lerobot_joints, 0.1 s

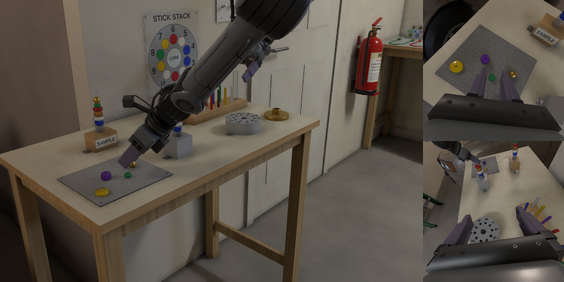R joints 48 47 -92 92 -16 12 -137, 442 -75 171, 17 81 -57, 98 -21 -1, 94. L joints 2 51 -45 83 5 -30 -109, 467 425 54, 64 14 -75, 22 -98 0, 32. Torso joints 672. Base. Camera -189 1100 469, 48 -79 -37, -85 -52 -1
{"right_j1.pos": 47.5, "right_j2.pos": 47.2, "right_j3.pos": -91.7, "right_j4.pos": 92.3, "right_j5.pos": -16.4, "right_j6.pos": 12.1, "right_j7.pos": -137.5, "right_grip.pos": 100, "left_j1.pos": 2.0, "left_j2.pos": 50.6, "left_j3.pos": -45.1, "left_j4.pos": 83.3, "left_j5.pos": 5.3, "left_j6.pos": -30.3, "left_j7.pos": -109.1, "left_grip.pos": 34, "t1.pos": 671.7, "forward.pos": 0.0, "left.pos": 0.0, "turn_left.pos": 0.0}

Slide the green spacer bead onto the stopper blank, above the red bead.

{"right_j1.pos": 47.6, "right_j2.pos": 47.2, "right_j3.pos": -91.7, "right_j4.pos": 92.3, "right_j5.pos": -16.4, "right_j6.pos": 12.1, "right_j7.pos": -137.5, "right_grip.pos": 100, "left_j1.pos": 2.9, "left_j2.pos": 49.2, "left_j3.pos": -45.6, "left_j4.pos": 80.8, "left_j5.pos": 5.5, "left_j6.pos": -29.3, "left_j7.pos": -109.8, "left_grip.pos": 34, "t1.pos": 671.6, "forward.pos": 0.1, "left.pos": 0.0, "turn_left.pos": 0.0}
